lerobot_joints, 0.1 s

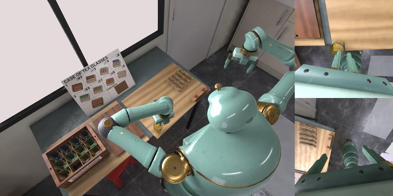R joints 141 78 -98 122 -124 147 -143, 341 -361 317, 1 0 -100, -74 -67 -1, 110. L joints 107 34 -102 133 121 -101 125, 341 122 116, 1 6 -100, -7 -100 -6, 18. Torso joints 301. Base. Camera 7 353 1066, 48 -22 -85, -48 -87 -5
{"right_j1.pos": 140.7, "right_j2.pos": 77.7, "right_j3.pos": -97.8, "right_j4.pos": 121.7, "right_j5.pos": -123.6, "right_j6.pos": 147.3, "right_j7.pos": -143.2, "right_grip.pos": 100, "left_j1.pos": 106.7, "left_j2.pos": 34.4, "left_j3.pos": -101.7, "left_j4.pos": 132.6, "left_j5.pos": 121.0, "left_j6.pos": -101.1, "left_j7.pos": 124.7, "left_grip.pos": 17, "t1.pos": 301.3, "forward.pos": 0.0, "left.pos": 0.0, "turn_left.pos": 0.0}

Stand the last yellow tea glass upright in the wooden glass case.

{"right_j1.pos": 140.7, "right_j2.pos": 77.7, "right_j3.pos": -97.9, "right_j4.pos": 121.6, "right_j5.pos": -123.6, "right_j6.pos": 147.3, "right_j7.pos": -143.2, "right_grip.pos": 100, "left_j1.pos": 106.0, "left_j2.pos": 34.3, "left_j3.pos": -102.0, "left_j4.pos": 132.3, "left_j5.pos": 120.4, "left_j6.pos": -100.9, "left_j7.pos": 124.5, "left_grip.pos": 17, "t1.pos": 301.3, "forward.pos": 0.0, "left.pos": 0.1, "turn_left.pos": 0.0}
